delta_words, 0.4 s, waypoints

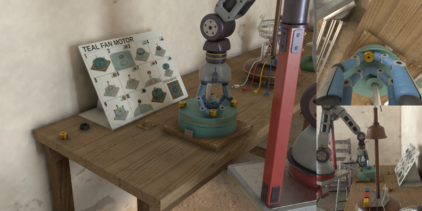R 166 423 1015, 0 100 0, -99 0 12, 17, tips 18 -17 147, 18 16 146, -18 6 142, -18 -4 142. Base. Camera 530, 0 38 93, 100 0 0

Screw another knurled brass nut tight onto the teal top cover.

R right 13 up 1 near 10 cw 56 tipleft 1 close 14t501523489i500470485m500481490r500518490 B500500500
